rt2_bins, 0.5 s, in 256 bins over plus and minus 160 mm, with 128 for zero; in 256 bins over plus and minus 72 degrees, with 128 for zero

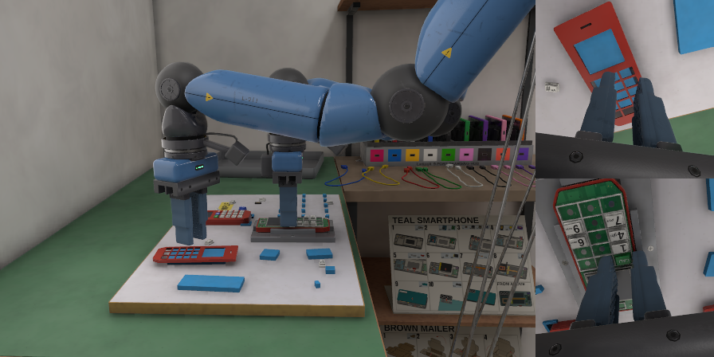R 442 -18 54, 0 0 -100, -2 100 0, 17. L 586 111 67, 0 0 -100, 47 88 0, 20. Base. Camera 385 833 322, 11 -97 -22, -99 -10 -3

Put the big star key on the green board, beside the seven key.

0 121 108 138 128 128 155 204 128 128 128 128 128 128 200 128 128 128
